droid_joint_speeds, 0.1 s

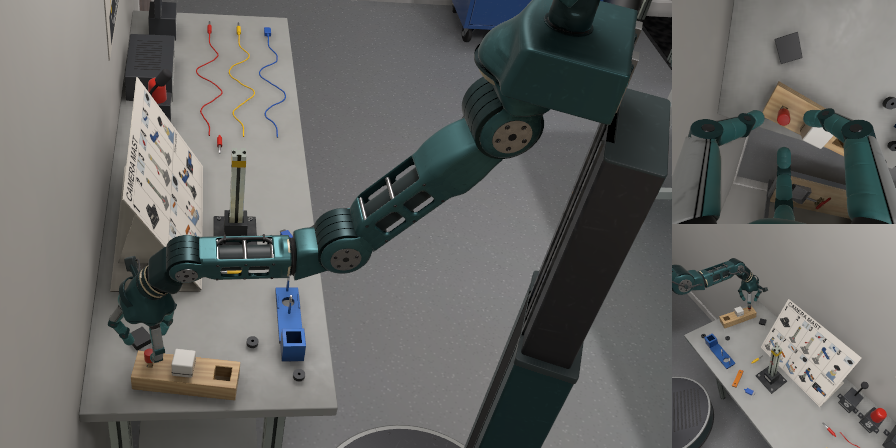R joints -26 34 56 -9 -51 -166, 578 232 114, 0 0 -100, -96 -27 0, 54, tips 0 -35 152, 30 18 152, -30 18 152. Torso joints 811. Base. Camera 74 1103 1360, 15 -72 -68, -94 -31 12

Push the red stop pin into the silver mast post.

[0.00, 0.06, -0.29, -0.03, 0.22, 0.05, 0.69, 0.000, 0.025, 0.000, -0.015, -0.015, 0.000, 0.020, -0.011, 0.000, 0.000, 0.000, 0.000, 0.00]
